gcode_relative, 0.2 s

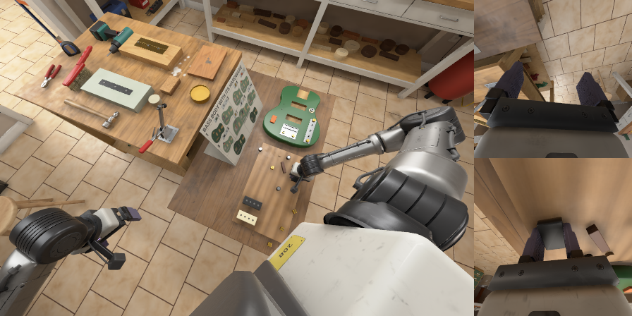R 145 -387 25, 0 0 -100, 90 44 0, 35. L 400 240 315, 0 0 -100, 0 100 0, 94. Base. Camera 201 -36 807, 26 -23 -94, -66 -75 0

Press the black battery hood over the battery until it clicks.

T1 G91 G1 X2.9 Y-1.2 Z18.0 A0.0 B0.0 C0.0 S0.0
